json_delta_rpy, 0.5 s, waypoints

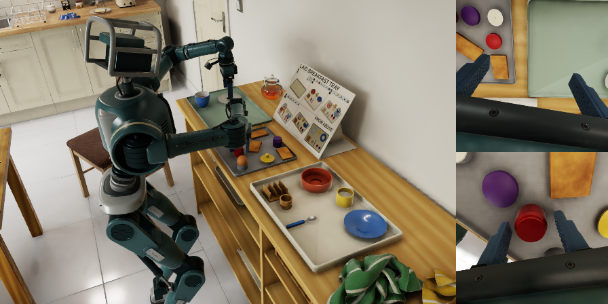R 421 112 36, 0 1 -100, 95 -30 0, 60. L 420 332 215, 0 0 -100, -1 100 0, 110. Base. Camera 194 -1328 976, 10 83 -55, 98 -16 -6

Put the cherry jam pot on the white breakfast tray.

{"right": {"position": {"x": -0.3, "y": 0.1, "z": -4.7}, "grip": 0.50}, "left": {"position": {"x": -0.1, "y": 0.1, "z": 0.0}}}
